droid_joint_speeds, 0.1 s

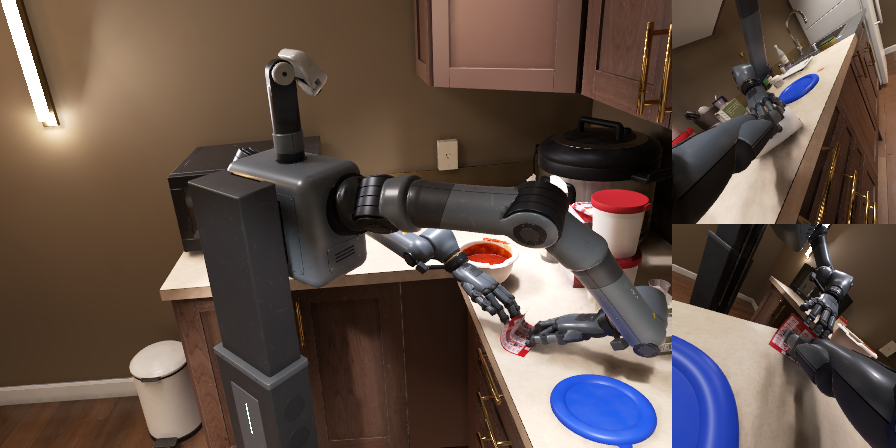R joints 53 93 -117 72 -7 75 30, 343 -490 903, -3 20 -98, -1 98 20, 4, tips 58 103 74, 30 119 117, 6 127 118, -19 120 116. L joints 59 9 -86 95 45 -34 20, 338 -298 933, -4 -22 -97, -5 97 -22, 2, tips 58 -103 74, 30 -119 117, 6 -124 121, -19 -120 116. Torso joints 749. Camera -639 -883 1675, 62 68 -38, 71 -70 -10

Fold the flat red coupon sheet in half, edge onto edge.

[-0.01, -0.02, 0.00, -0.03, 0.01, 0.01, -0.01, 0.99, 0.000, 0.000, 0.000, 0.000, 0.000, 0.000, 0.000, -0.029, 0.017, 0.000, 0.000, 0.000, 0.01, -0.05, 0.00, -0.05, -0.02, -0.03, 0.01, 0.98, 0.000, 0.000, 0.000, 0.000, 0.000, 0.000, 0.000, 0.000, 0.000, 0.000, 0.000, 0.000, 0.000]
